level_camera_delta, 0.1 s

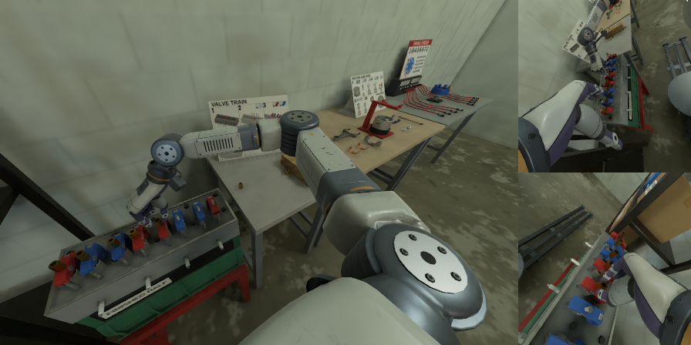R -291 424 287, 1 100 0, -82 1 -57, 4, tips 14 33 124, 16 59 125, 7 44 63, -10 42 57, -21 41 52. L -449 227 9, 0 100 1, -50 1 -87, 96, tips 15 12 123, 21 -106 124, 4 -106 125, -13 -107 122, -28 -104 102. Base. Head -40 40. Camera 548, 0 65 76, 100 0 0

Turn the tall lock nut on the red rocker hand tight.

R501500500500539501496t503517494i503482493m500501499r500501499l500500500 L500500499 B500500500
